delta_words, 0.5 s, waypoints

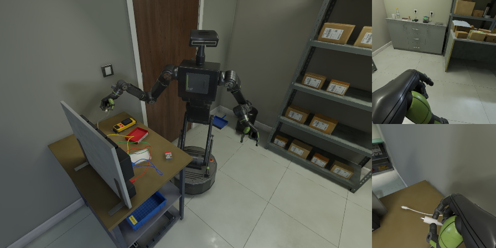R -547 719 1083, -1 82 -57, -99 5 9, 2, tips 18 34 106, 19 57 108, 7 45 63, -10 43 56, -22 42 51. L 428 769 845, -21 75 -63, -95 0 32, 54, tips 15 0 125, 15 -94 126, 7 -44 74, -10 -40 66, -21 -39 59. Base. Camera 909, 2 60 80, 100 -3 0

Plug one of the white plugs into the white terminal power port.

R right 32 down 41 near 66 tipaway 1 cw 16 tipright 13 close 2t501504498i500496498m500499503r500499502l501499502 L near 1 open 1t500500500i500500500m500500500r500500500l500500499 B500500500
